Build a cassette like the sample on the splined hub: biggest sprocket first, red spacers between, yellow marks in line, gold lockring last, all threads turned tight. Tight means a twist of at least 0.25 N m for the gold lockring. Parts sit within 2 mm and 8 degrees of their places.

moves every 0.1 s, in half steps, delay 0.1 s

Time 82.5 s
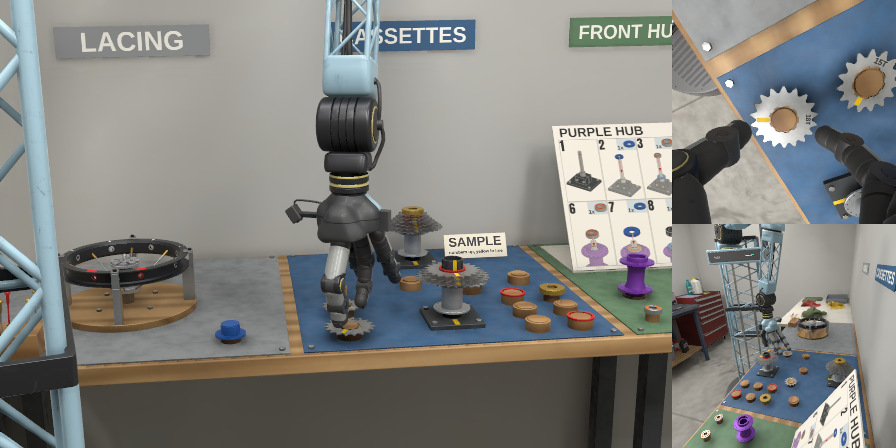C513 R501605567500600500539500592063t500455676i530625657m500542678r470623659e502422587

R500506500
R498514502
R498518502
R498518502
R500516500
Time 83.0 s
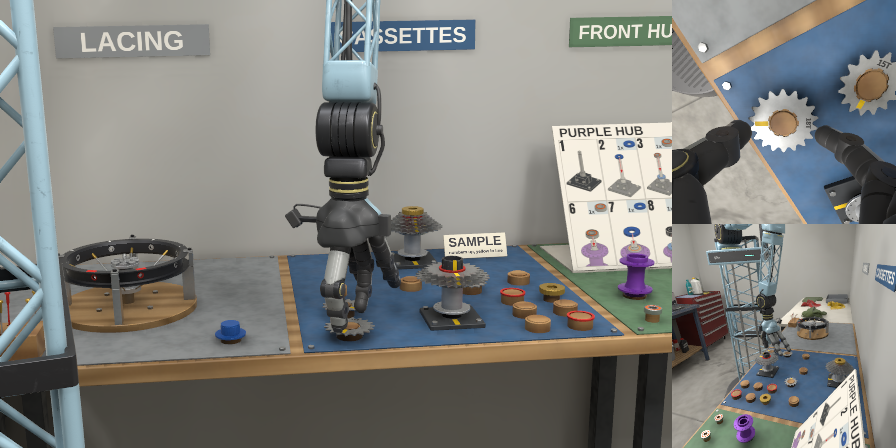C513 R501607567500600500539500592063t500455676i530624657m500542678r470622659e502425588

R500510500
R500504500
R500502500
hold
hold
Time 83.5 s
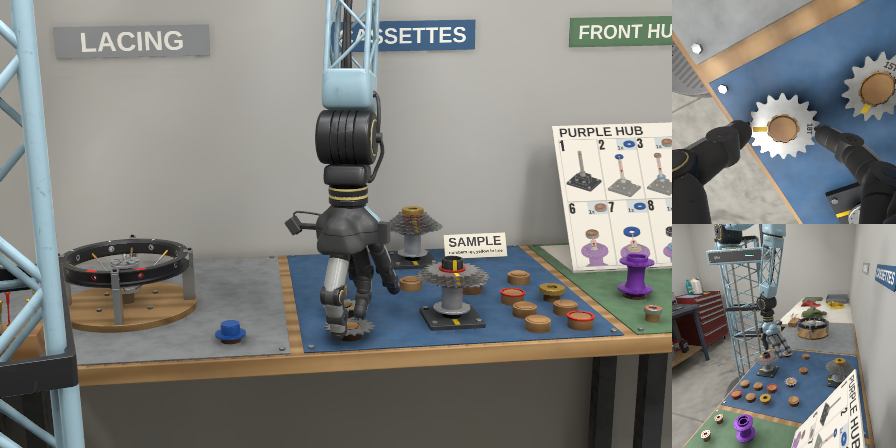C513 R500609567500600500539500592063t500455676i530624657m500542678r470622659e502427588

R500500500t500502500m500497500r500502498
Rt500506499i500496503m500492499r500500499
Ri500493506r500499501
Rt500507499i500493506m500492499r500498501
Rt500507499i500493505m500491499r500499501
Rt500507499i500492506m500490499r500497502
Rt500506499i500492506m500490498r500494505
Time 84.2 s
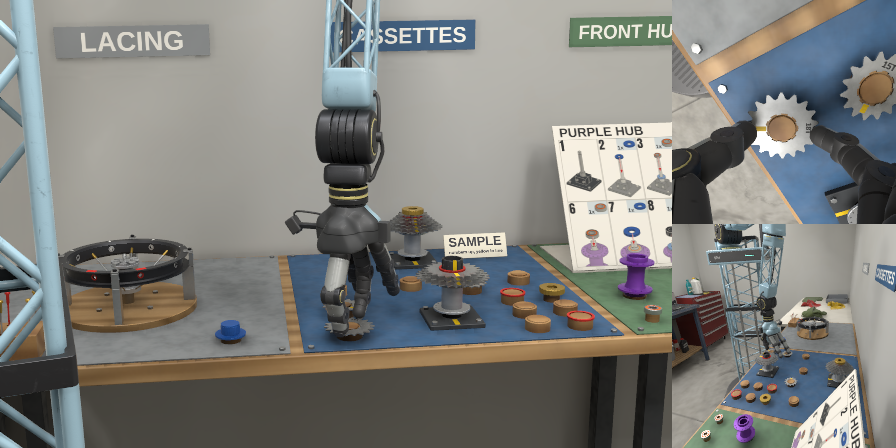C513 R500609567500600500539500592049t500462675i530615665m500535677r470618662e502426588

R500500498t500506499i500493505m500490498
R500488498i500493504m500489498r500494504
R502472498t500507499i500495503m500488498r500498502
R515450505500496500500t500508499i500494503m500486497r500499501
R532434512500490500500t500509498i500493503m500485496r500496503
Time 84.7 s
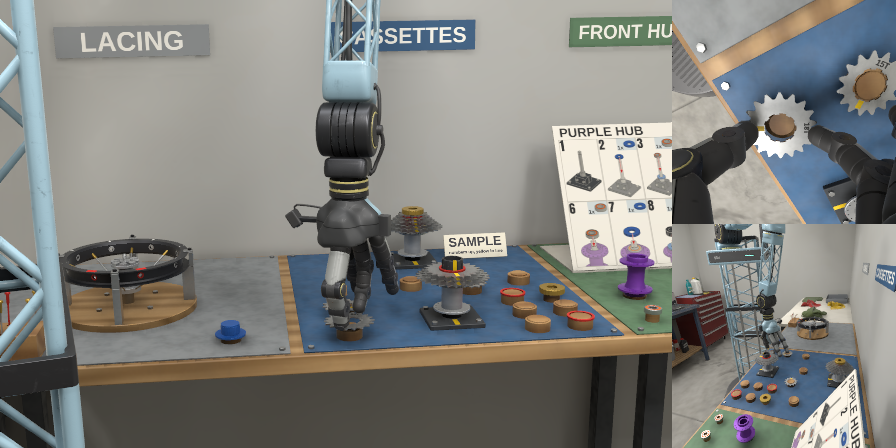C513 R502604567500600500538500592049t500462675i530605671m500534678r470612667e503421587

R559430523500482502500t500510498i500493503m500485496r500496503
R580434531500476502500i500494503m500484496r500497502
R595442538500474500500
R597450538500472500500i500497502
R598458541500472500500
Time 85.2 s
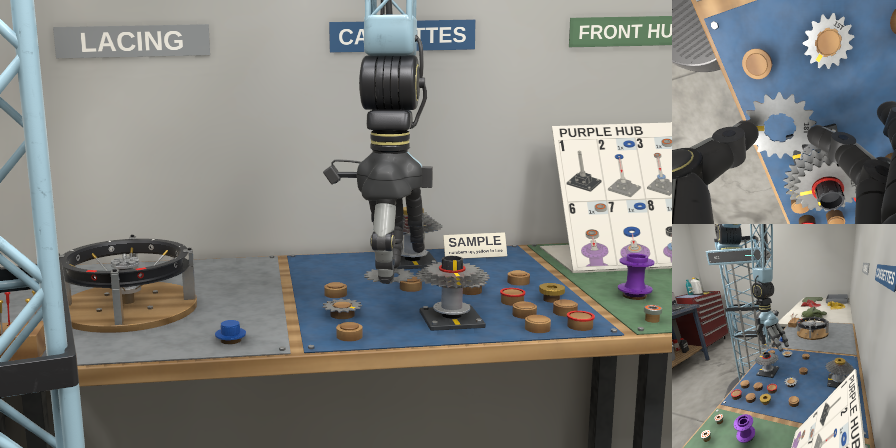C513 R521588575500600500518500598049t500462675i530597675m500534678r470607671e516403573

R599466539500472500500
R587480533500476500500
R570494527500480500500
R543508518500488500500
R522516510502494500500
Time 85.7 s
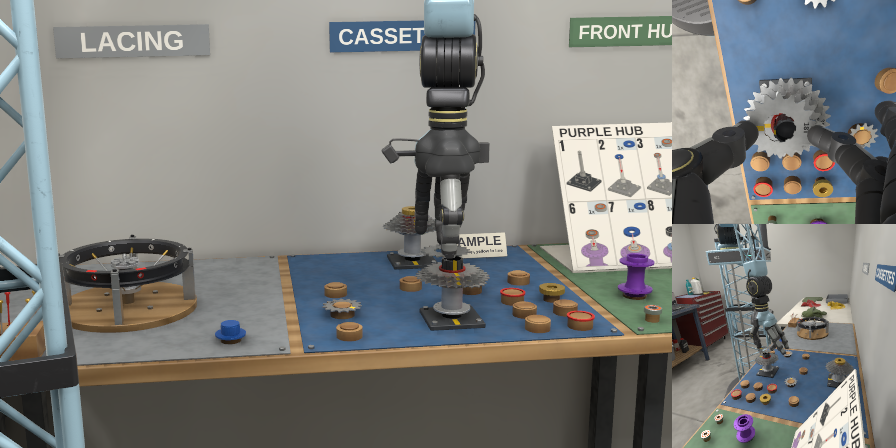C513 R541584583500600499498501600049t500462675i530596676m500534678r470606671e531402559

R507514503
hold
R498498500500500498500
R498498500
hold
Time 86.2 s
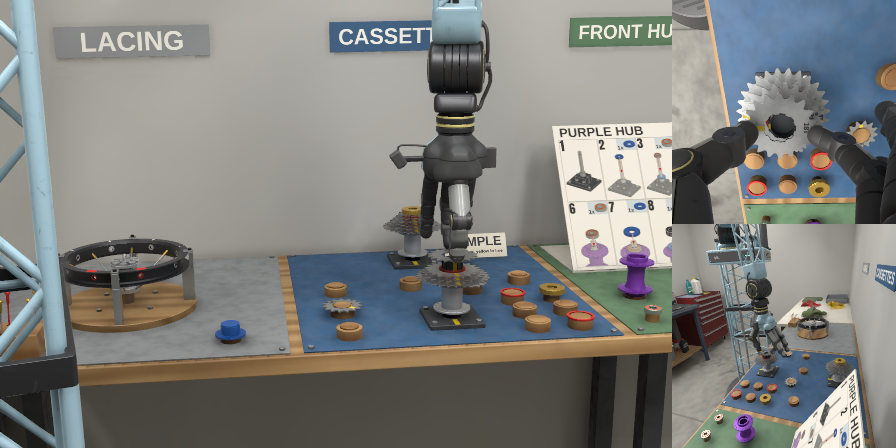C513 R542585584500600500497500600049t500462675i530596676m500534678r470606671e531404559

hold
R502502500
R501504504500498502500
R501506504
R502508502
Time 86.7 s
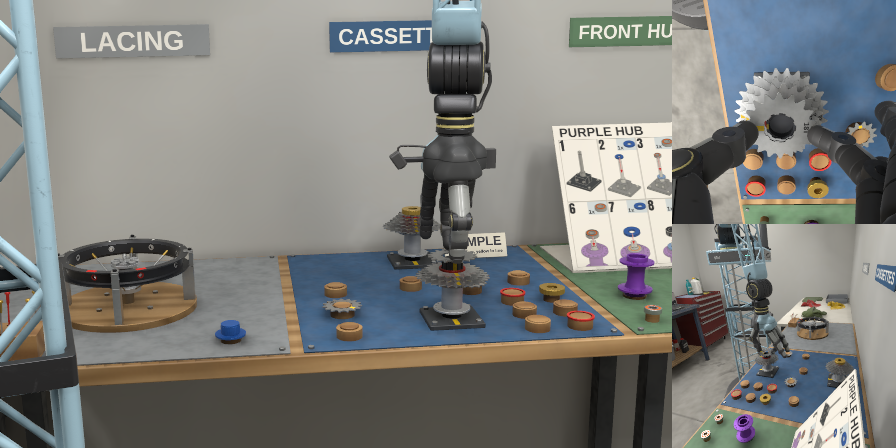C513 R543586584499600500496500600049t500462675i530596676m500534678r470606671e532405559

hold
hold
R500502498
hold
R500502498
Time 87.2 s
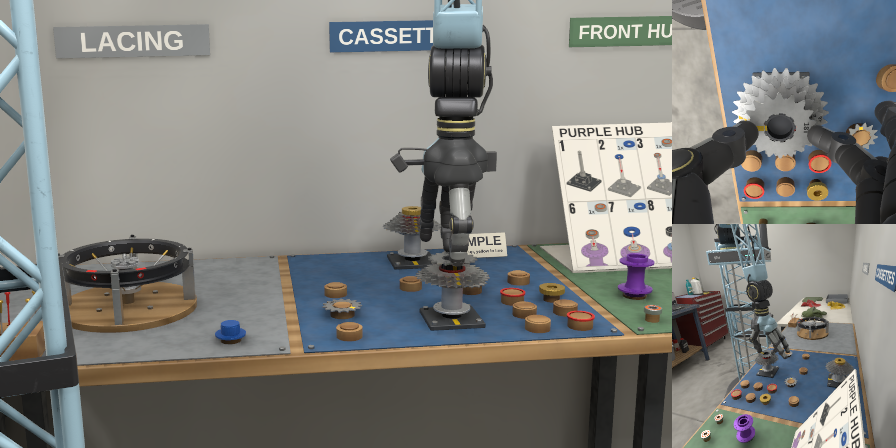C513 R543587584499600500496500600049t500462675i530596676m500534678r470606671e533406559

hold
hold
R498504498
R498510500
R498512500
R500512500
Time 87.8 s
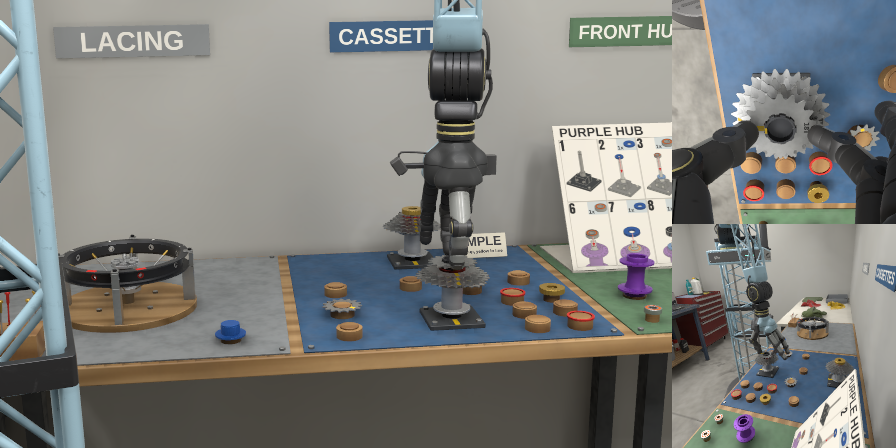C513 R542589584499600500496500600049t500462675i530596676m500534678r470606671e533408560

R500508500
R500506500
hold
hold
hold
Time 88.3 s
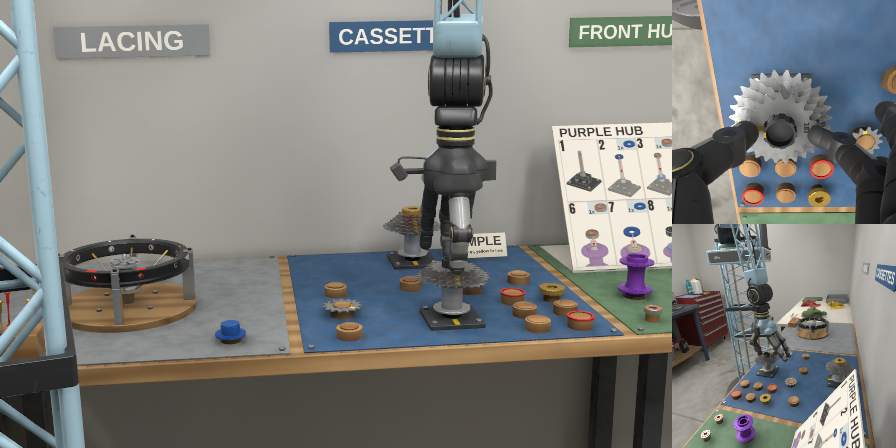C513 R543590584499600500496500600049t500462675i530596676m500534678r470606671e533409560

Rt500507499m500488497r500503498
Rt500492504i500508496m500504503r500505496
Rt500468506i500518489m500524505r500508494
Rt500453503i500521487m500548503r500516488
R498504498t500453498i500519487m500551498
Rt500468494i500514489
Rt500484495m500516496r500508493
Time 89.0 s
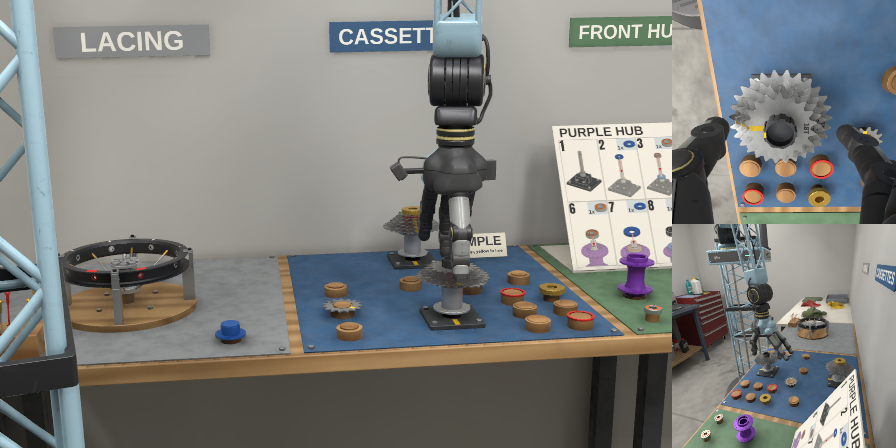C513 R542591584499600500496500600140t500418680i530618662m500581681r470619662e533409560

hold
Rm500502499r500504496
R500496500t500502499m500497500
R500490500t500506499m500493500
R500482500t500509499m500490499
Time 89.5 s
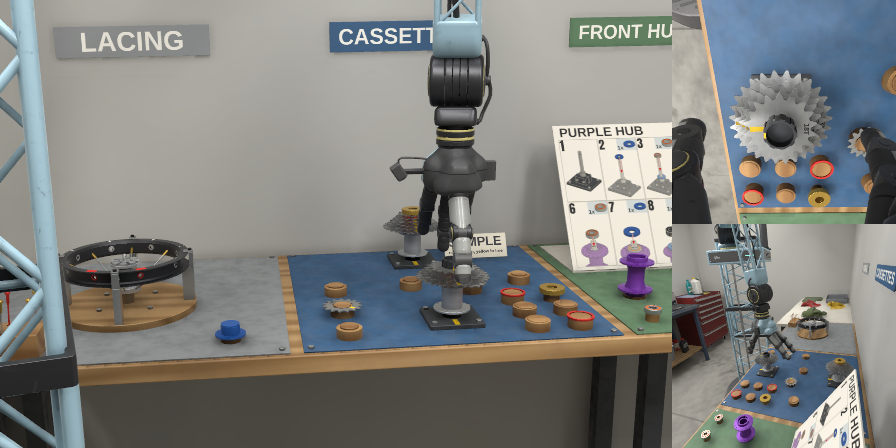C513 R542590584499600500496500600152t500409677i530624657m500590678r470621660e533409560

R502472498502502500500t500510499m500490499
R509468498500510500500t500510499m500490499
R517474495500524500500t500508500m500490500
R526488493500538500500t500507500m500489500
R534498492500546500500t500506500m500489500
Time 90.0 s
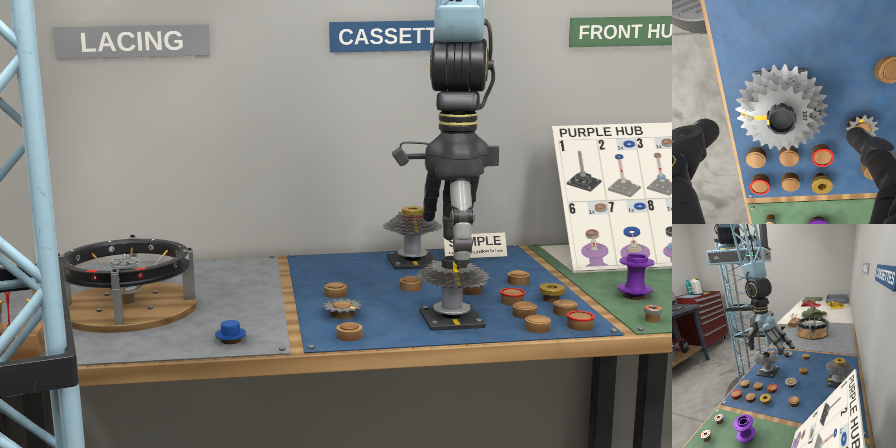C513 R545584584500600500508500600125t500424676i530624657m500572678r470621661e533403557

R538504493500550500500t500506500m500489500
R536506491500550500500t500507500m500489500
R536506491500550500500t500508500m500488501
R536504491500550500500t500508499m500488500
R536506491500550500500t500509500m500488498
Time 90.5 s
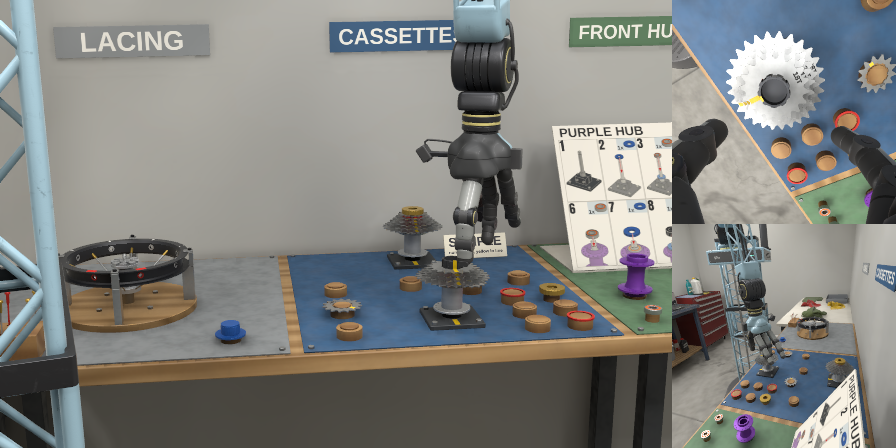C513 R554585582500600500551500586099t500433676i530624657m500555678r470621661e537405554

R536506491500550500500t500509500m500488493
R536506491500550500500t500509500m500489488
R536504491500550500500t500509500m500490485
R536506491500550500500t500509500m500496493e512510490
R538506491500550500500t500510497m500496494e512512492
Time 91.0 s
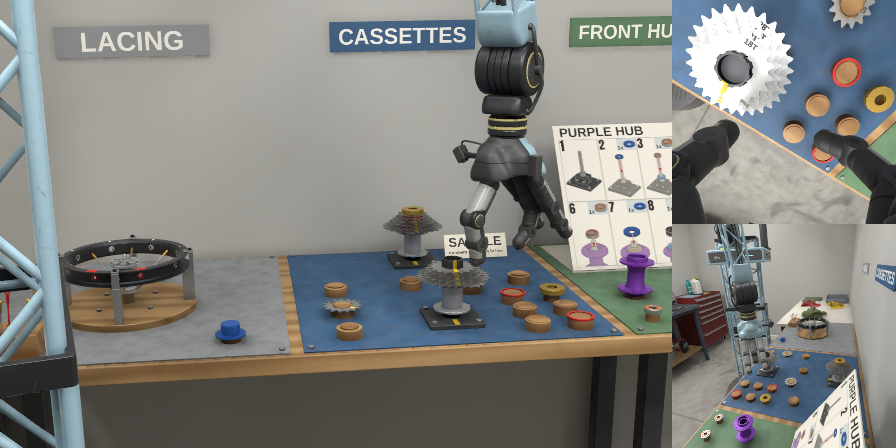C513 R563586579499600500584501555068t500445676i530624657m500536664r470621661e539408552

R538506491500550500500t500511491m500498497e509512494
R536506493500550500500t500512487e504512499
R534506492500550500500t500511485e504514501
R536506493498550498500t500507496i500500501m500497498r500503497e504514501
R536508491498550498500t500497502m500501500r500504496e504516503
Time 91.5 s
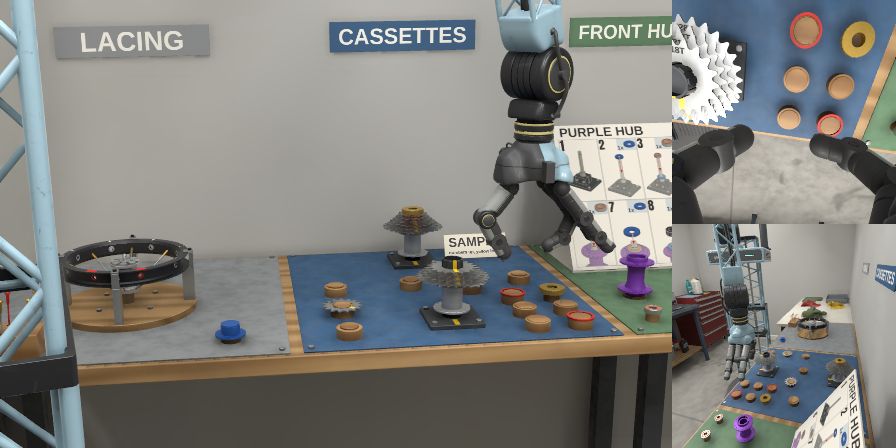C513 R573588577499600500599501511048t500463662i530624657m500534660r470621661e541412551

R536510491500550500500t500498499m500501500e504518503
R536510493500550500500t500501496i500499501m500500501e504518503
R536510491500550500500t500503499i500498502m500495498r500503497e504518503
R536514491500550498500t500499500i500500499m500501500r500505496
R536522491500550498500t500500499m500501500
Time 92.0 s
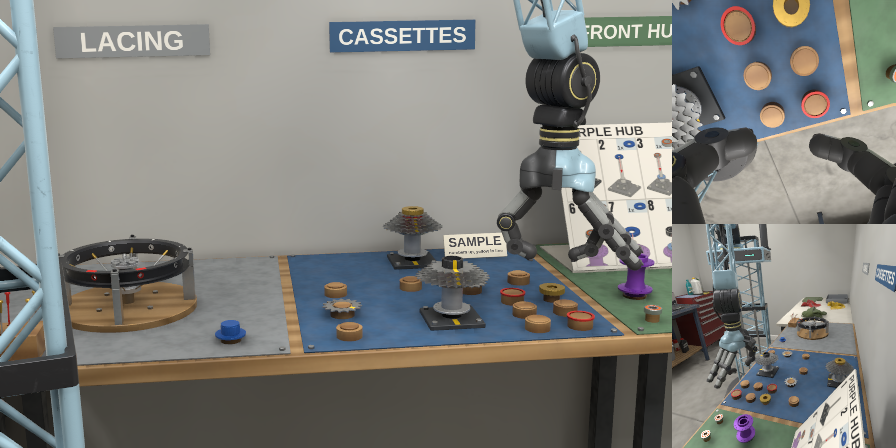C513 R583591575499600500594501466044t500463661i530624658m500531659r470619662e542417552

R532536492500548500500t500500497i500502498m500503501
R534546492500544500500t500501497i500505496r500504496
R528552493500538498500i500505496
R523550494500530498500i500503497
R515542497500522498500r500504496
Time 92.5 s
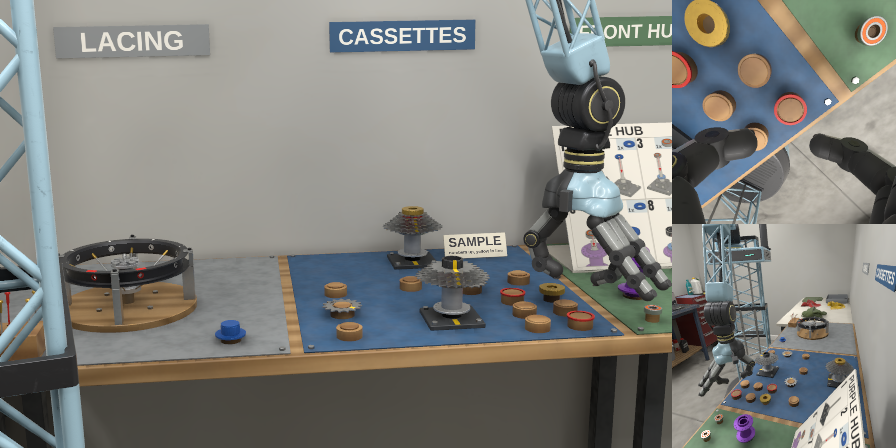C513 R591601573499600500573500432046t500464658i530625657m500534660r470622660e544430553

R509534496500512498500
R505526497500506498500i500503497
R502518498
R500510500
R498504500
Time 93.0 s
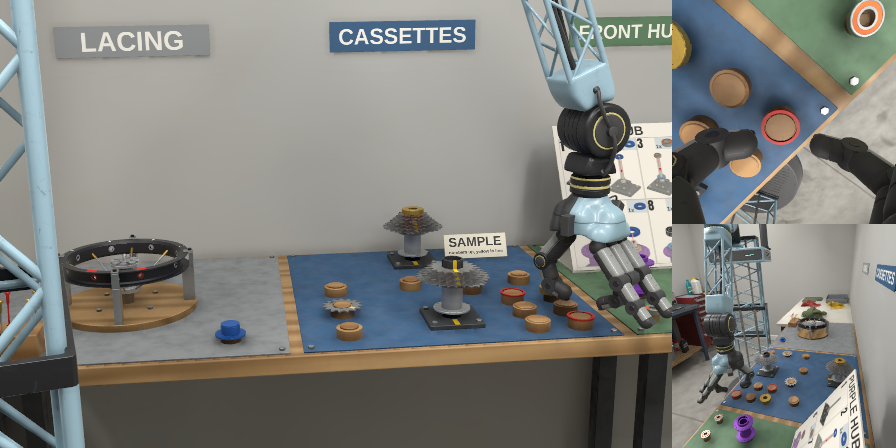C513 R593609573500600500567500426046t500464658i530622659m500534660r470622660e544437554

hold
hold
hold
R498506500
R498512502
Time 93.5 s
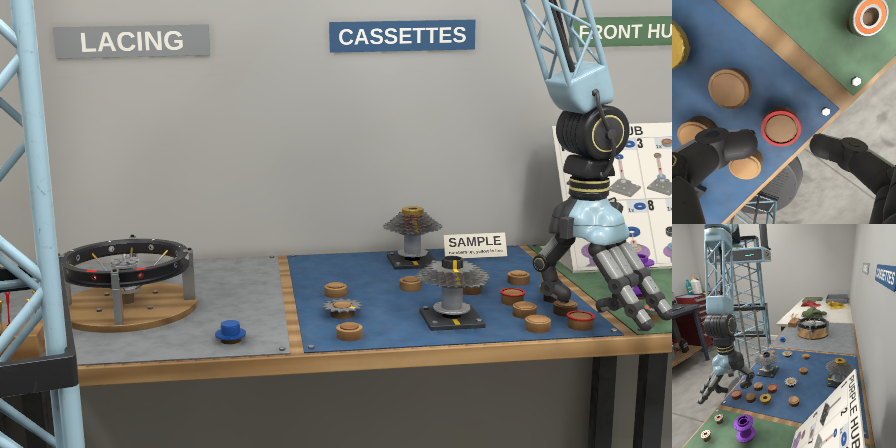C513 R593609573500600500567500426046t500464658i530622659m500534660r470622660e544437554

R496518501
R498518502
R498516500
R500512500
hold
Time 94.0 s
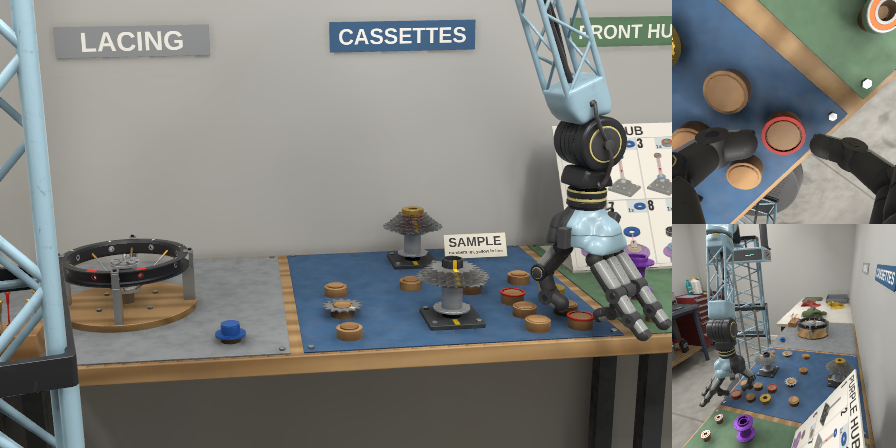C513 R592614573500600500567500426046t500464658i530622659m500534660r470622660e544441554

hold
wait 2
Rt500501500i500502498m500498500r500503497
Rt500504500m500495500
Rt500508500m500492500
Rt500510500m500494500
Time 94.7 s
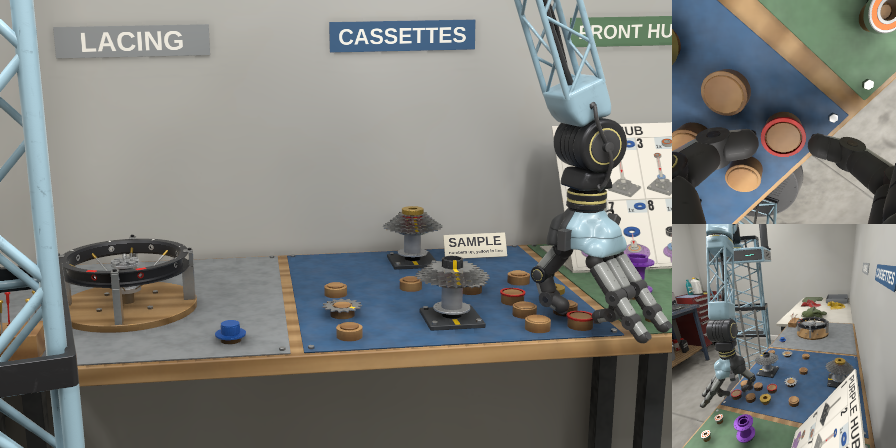C513 R592614573500600500567500426039t500467658i530622660m500530660r470621660e544441554

Rt500505500m500495500
Rt500499500m500499500
Rt500500499i500502498m500495498r500502498
Rt500501498i500499501r500499500
Ri500498502r500498501
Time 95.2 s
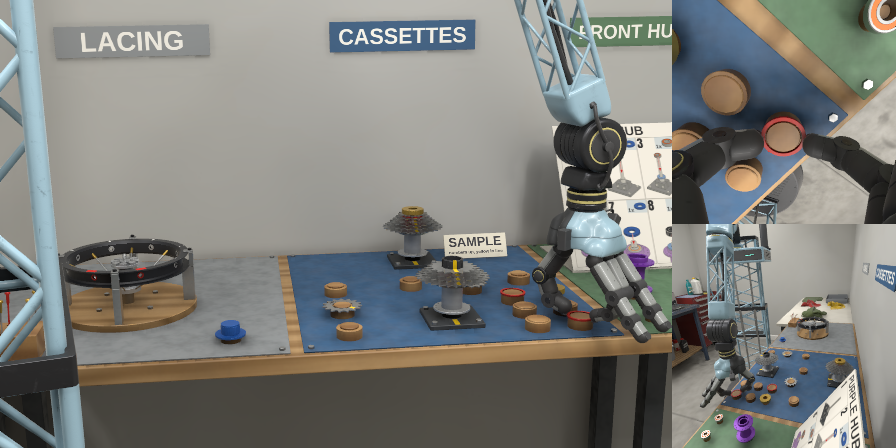C513 R592614573500600500567500426034t500469658i530620661m500527659r470619662e544441554

Rt500504499i500497502m500495499r500499501
Rt500504499i500496503m500494499r500500499
Rt500505498i500496503m500493498r500500499
Rt500506498i500492505m500492498r500498502
R500498500i500492506m500491497r500492505
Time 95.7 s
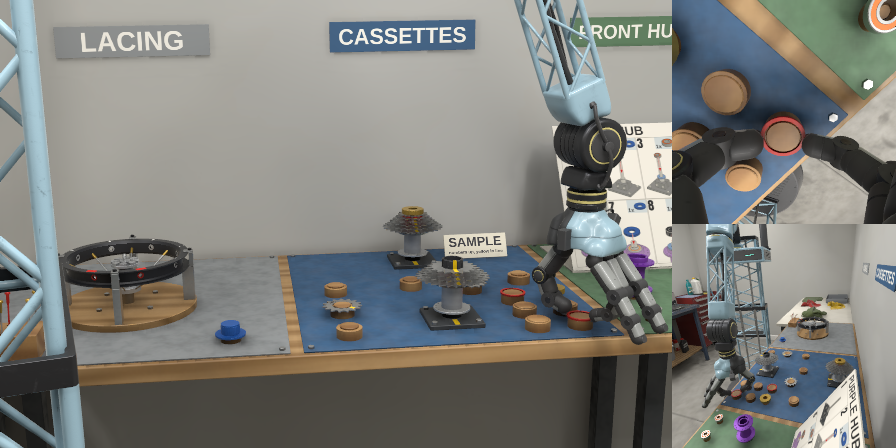C513 R592614573500600500567500426034t500469658i530614665m500527660r470615665e544441554

R500490500t500507497i500492505m500490496
R498476500i500492505m500489496r500492505
R487458502500498500500r500492505
R470446507i500494503r500492505
R443444512500494502500i500494503r500492504
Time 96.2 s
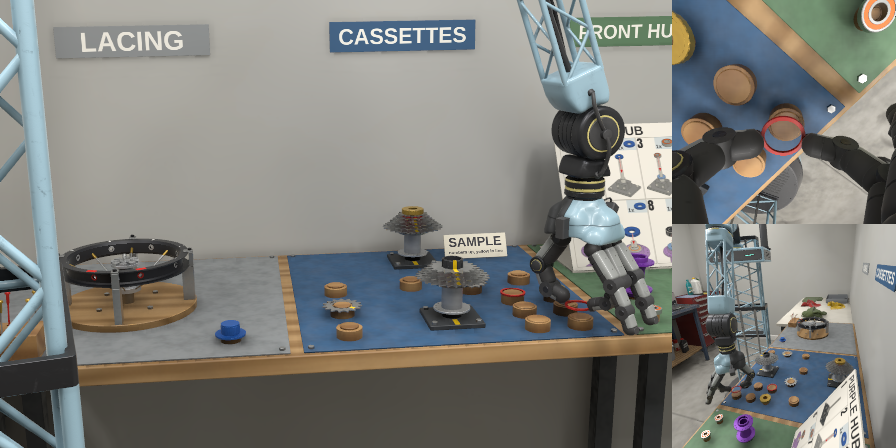C513 R590608573500600500568500426033t500469658i530604672m500527660r470604672e544436554

R417452517500492502500
R405456519500490500500i500495502r500496501
R403458518500490500500i500495502r500497501
R405458519498490502500
R405460519498490502500
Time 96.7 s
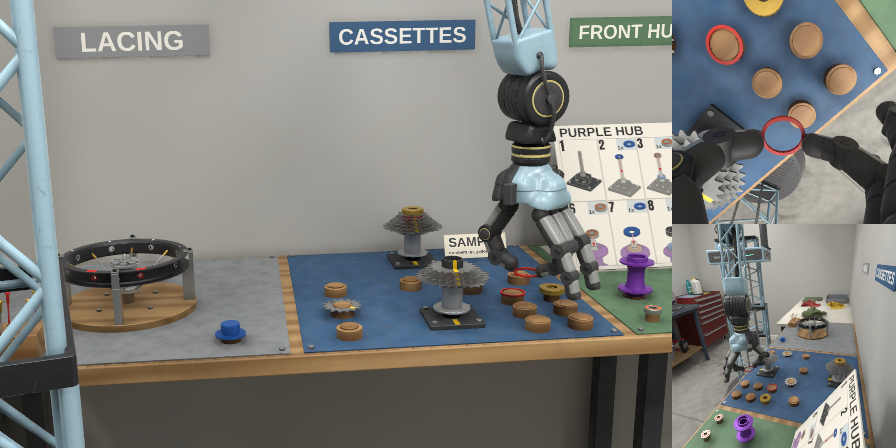C513 R566594578501600500574500432033t500469658i530596676m500526660r470596676e534415561

R405464521500490502500
R409470518500492502500
R424482514500492502500
R439496513500494502500
R460508509500496500500
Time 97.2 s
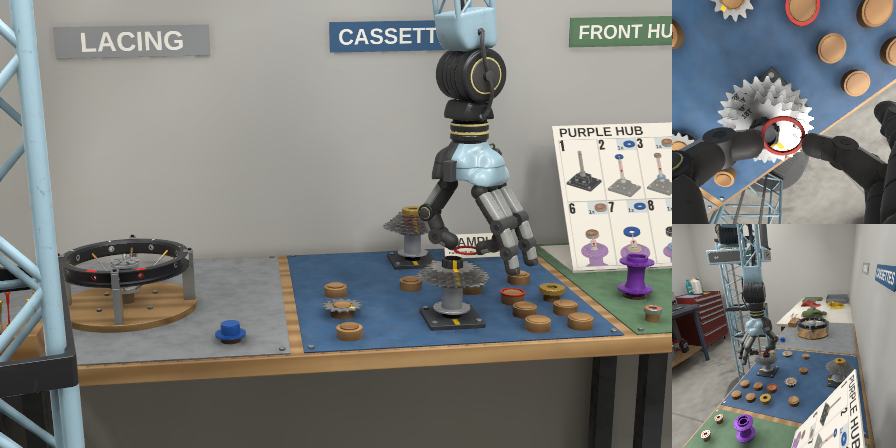C513 R545588582500600500578500438033t500469658i530595676m500526660r470595676e524406568

R479514504
R492510500500498502500
hold
hold
hold
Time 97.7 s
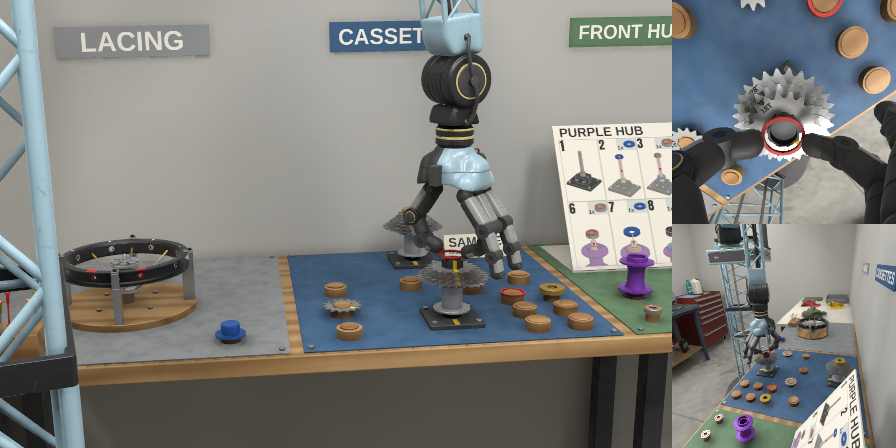C513 R542590583500600500579500439033t500469658i530595676m500526660r470595676e523408569

R500502498
R500506498
R500508498
R500508500
R500506498
hold
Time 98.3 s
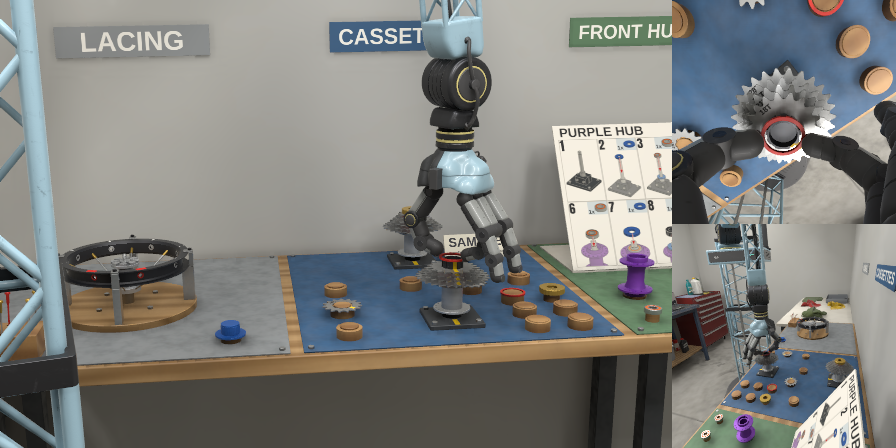C513 R542592583499600500579501439033t500469658i530595676m500526660r470595676e524409569

R500502500
hold
hold
R500500500
hold
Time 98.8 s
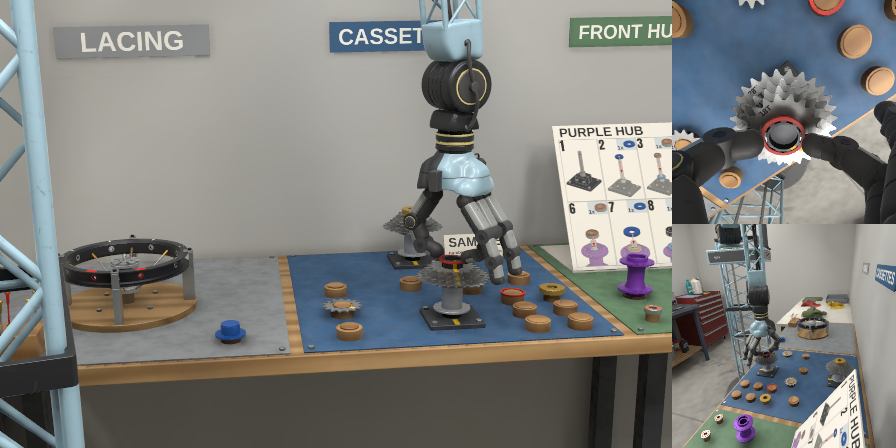C513 R542592583499600500579501439033t500469658i530595676m500526660r470595676e524410569

hold
R500504500
R500508498
R500512498
R502512500
R500508500
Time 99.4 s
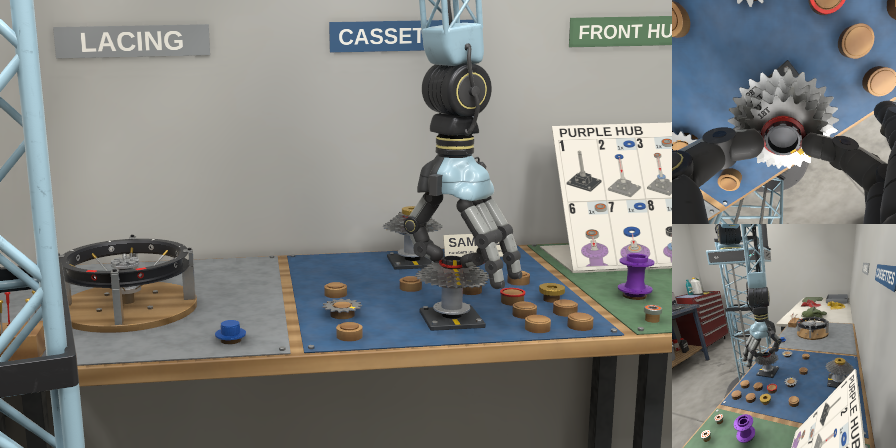C513 R542594583499600500579501439033t500469658i530595676m500526660r470595676e524412569

R500504500
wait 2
Rt500505498m500492497
Rt500502499m500497499
R500500498t500499500m500501500
R500498498
R500490500t500498500
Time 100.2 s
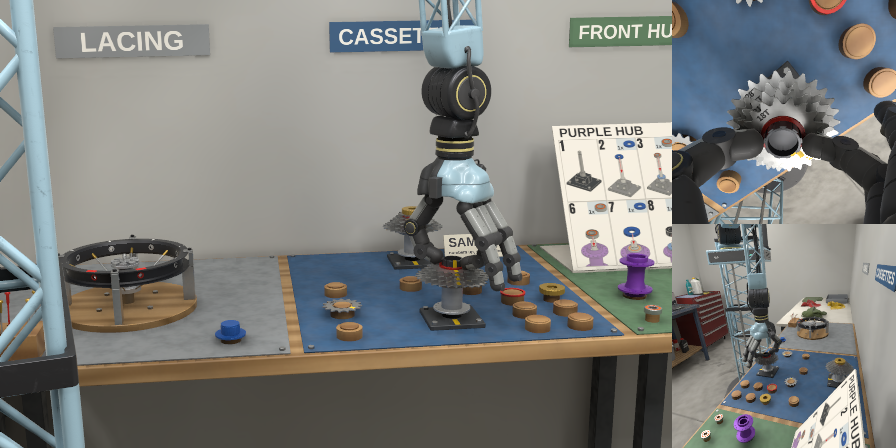C513 R542595583500600500579500439034t500469658i530595676m500526660r470595676e524412570

R500476500m500502500
R500460500t500496500i500511494m500505500r500511494
R500450500t500495500i500517491m500507500r500517491
R500458500t500496500i500517490r500517490
R500470500i500516490r500515490
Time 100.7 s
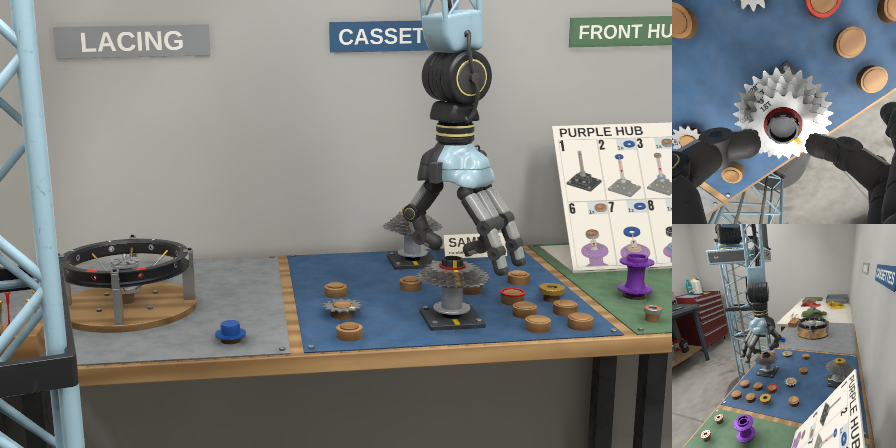C513 R542586583500600500579500439043t500465658i530607670m500532660r470607670e522403568

R498486500i500514490r500513490
Ri500510492
R500500500i500505495r500507495
Ri500503497r500504497
Ri500505496
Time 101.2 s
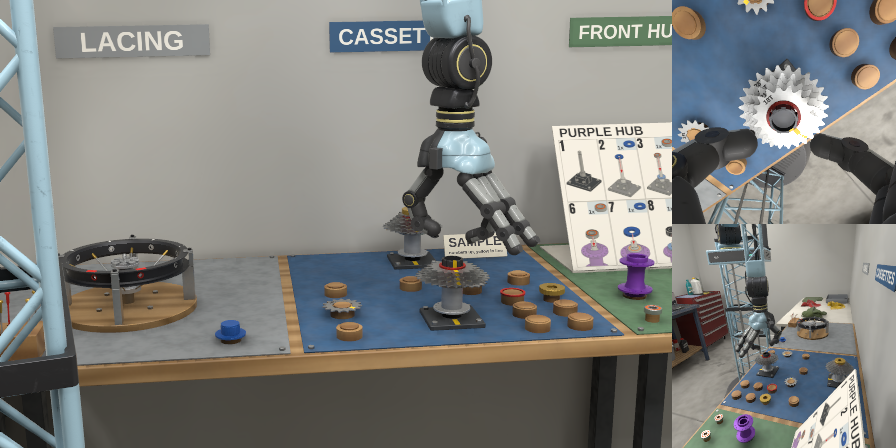C513 R542583583499600500579500439047t500464658i530621660m500534660r470623658e521402568

Rt500494507m500507506
Rt500477517m500524516
Rt500459519i500501499m500543518
Rt500453512m500547511
Rt500464503
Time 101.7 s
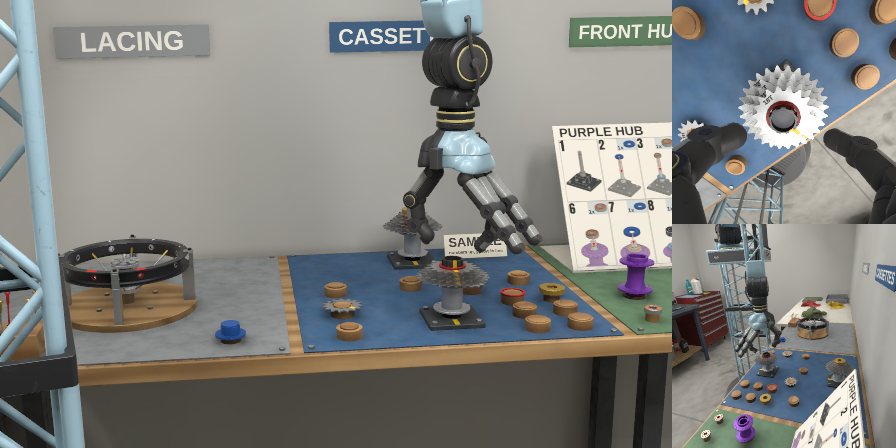C513 R542583583499600500579500439108t500436677i530625657m500567678r470625657e521402568

Rm500515499
Rt500492498m500504499
hold
Rt500500499m500498500
R498500500500498500500t500505500m500495500
R494500501500494500500t500508500m500492500
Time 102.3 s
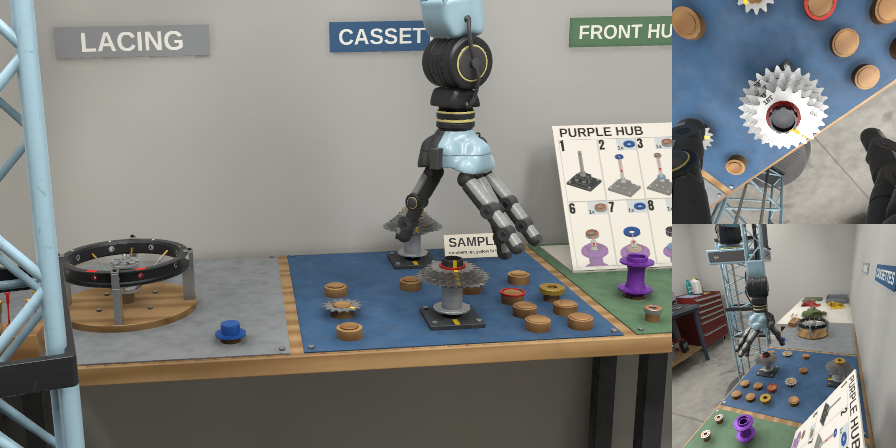C513 R542583583499600500579500439152t500409676i530625657m500589678r470625657e521402568

R489500502500492500500t500510500m500490500
R485498503500488500500t500510499m500490499
R479498504500484500500t500509499m500490499
R475500503500482500500t500507499m500490499
R471500505500478500500t500506500m500490500
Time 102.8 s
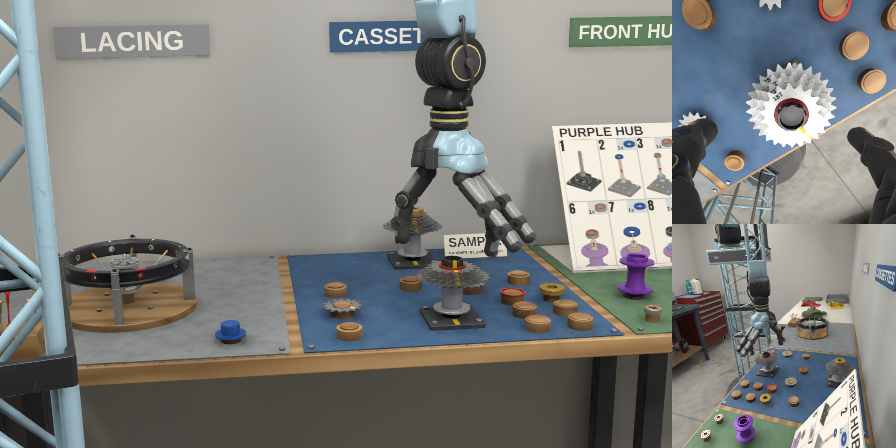C513 R538583584499600500585500448127t500423676i530625657m500573678r470625657e520401569

R466500506500474500500t500506500m500489500
R462498507500470500500t500507500m500488501
R458498508500468500500t500508499m500488500
R456500508500466500500t500508499m500488500
R456500508500464500500t500508500m500488500
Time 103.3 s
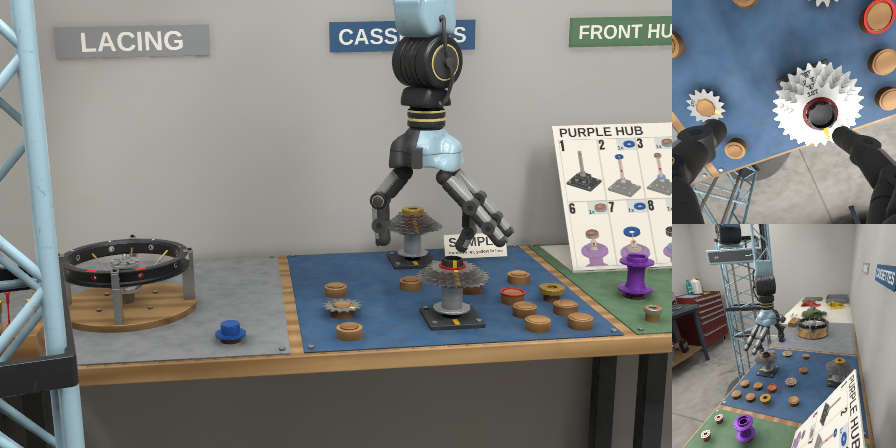C513 R529583586500600500596500471101t500432676i530625657m500556678r470625657e515400572

R455500510500464500500t500508500m500489500
R455502510500466500500t500509500m500489500
R456506508500466500500t500510500m500489500
R456510508500466500500t500510500m500495500
R456514508500466500500t500510500m500495500
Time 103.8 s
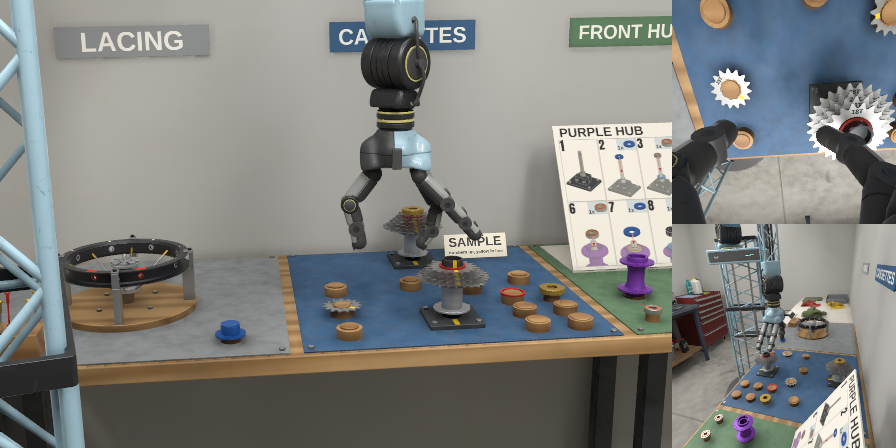C513 R517584588500600500600500503073t500444676i530625657m500540678r470625657e508401577

R454518508500466500500t500510500
R458524508500466500500t500511500
R460528509500468500500t500502500
R464532507500470500500t500502500i500498502m500494499r500498502
R464534506500474500500t500501500i500499500m500499500r500500499
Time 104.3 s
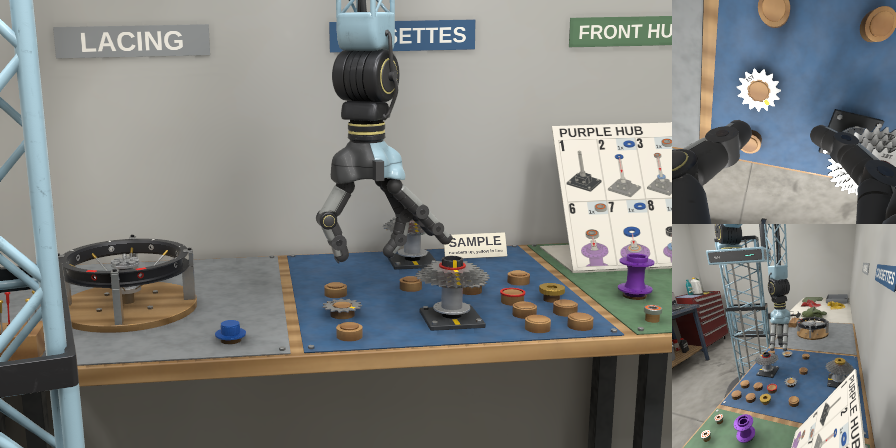C513 R506590590500600500594500533058t500455676i530625657m500537678r470625657e501407584

R471534505502478500500t500505500
R475532505502482500500i500501499
R483530503500486500500t500505500r500503497
R486528501500488500500t500502499i500504497m500496499r500504497
R490526500500492500500t500502500i500504496m500501500r500503497
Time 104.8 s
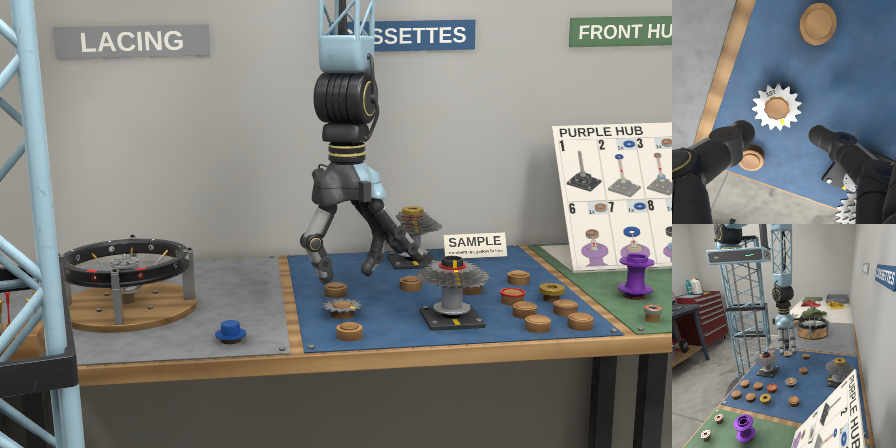C513 R500599592500600500587500549053t500459676i530622659m500536678r470620661e497415588

R494524501500494500500i500502498r500505496
R496520501
R496516499500498500500t500501500r500502498
R498510500
R500506500
